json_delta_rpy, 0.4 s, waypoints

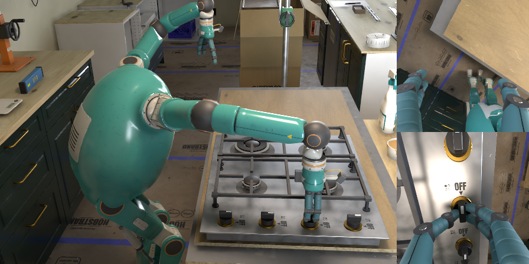R 276 -779 95, -3 -4 -100, -50 -86 5, 8, tips 0 -14 145, 12 12 146, -12 12 147. L 446 242 231, 0 1 -100, 0 -100 -1, 126, tips 0 75 145, 12 -74 147, -12 -74 147. Base. Camera -366 -1590 868, 34 83 -45, 92 -40 -5

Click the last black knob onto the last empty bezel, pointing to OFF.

{"right": {"position": {"x": 0.8, "y": 10.1, "z": 31.7}, "rotation": {"roll": 0.1, "pitch": 0.0, "yaw": 0.0}, "grip": 0.25, "thumb": {"thumb_x": 0.0, "thumb_y": -14.8, "thumb_z": 0.1}, "index": {"index_x": 0.0, "index_y": 14.6, "index_z": 0.0}, "middle": {"middle_x": 0.0, "middle_y": 14.6, "middle_z": 0.0}}, "left": {"position": {"x": 0.0, "y": 0.0, "z": -0.3}}, "base": {"forward": 0.1, "left": 0.1, "turn_left": 0.0}}
